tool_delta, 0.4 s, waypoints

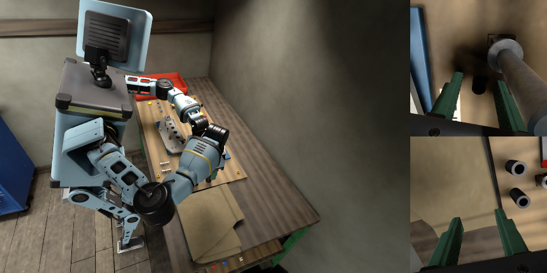R 84 700 558, 1 100 0, -34 0 94, 41. L 30 871 826, 0 100 0, -99 0 -16, 40. Base. Camera 903, 6 67 74, 100 -9 0

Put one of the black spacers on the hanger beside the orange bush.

R500500500500500498500 L500500500500500500460
